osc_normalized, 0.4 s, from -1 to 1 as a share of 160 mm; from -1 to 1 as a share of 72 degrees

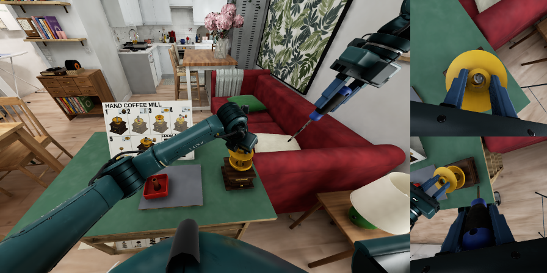R 412 -370 1236, 6 29 -96, -6 -96 -29, 33. L 462 -184 1044, 32 -38 -87, -75 -66 1, 32. Base. Head -6 40. Camera 114 -10 1408, 76 -8 -64, -11 -99 0

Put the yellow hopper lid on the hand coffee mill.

[0.000, 0.000, 0.000, 0.000, 0.000, 0.000, 1.00, -0.003, -0.034, -0.027, 0.001, 0.001, -0.003, 0.99, 0.000, 0.000, 0.000, 0.000, 0.000]
